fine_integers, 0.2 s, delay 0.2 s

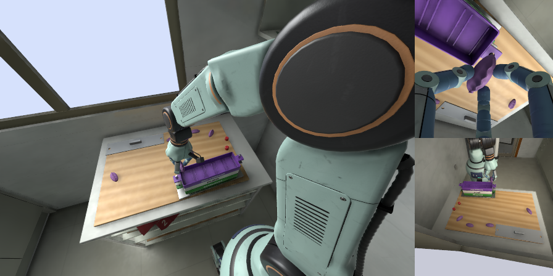R 363 198 1035, 0 15 -99, -16 98 15, 27, tips 0 -22 146, 19 10 146, -18 10 145. Base. Camera 43 185 1552, 62 -21 -76, -32 -95 0
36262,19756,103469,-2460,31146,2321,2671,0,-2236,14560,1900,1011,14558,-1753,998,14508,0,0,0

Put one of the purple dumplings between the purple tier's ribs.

35478,17416,97759,-700,31334,2348,1199,0,-1354,14173,1428,464,14280,-1714,601,14406,2,12,0
